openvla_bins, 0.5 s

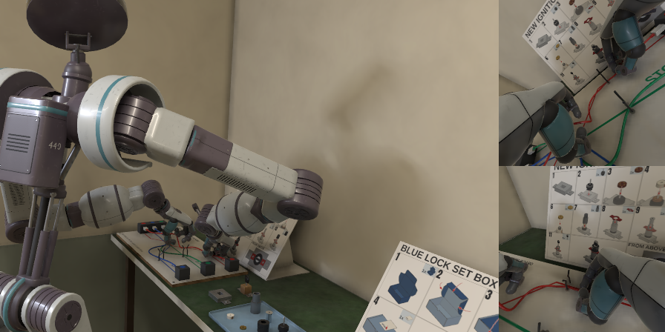R -141 340 1909, -41 75 51, 81 4 59, 0, tips 24 48 134, 28 65 136, 9 56 79. L -280 304 1988, -14 92 36, -81 10 -57, 11, tips 24 -36 132, 26 -81 134, 9 -54 91. Base. Camera 1481, 6 -98 -17

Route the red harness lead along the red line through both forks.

128 128 128 128 128 128 0 128 128 128 128 128 128 128 128 128 130 126 126 131 137 133 26 128 131 130 127 126 130 128 127 132 128 128 128
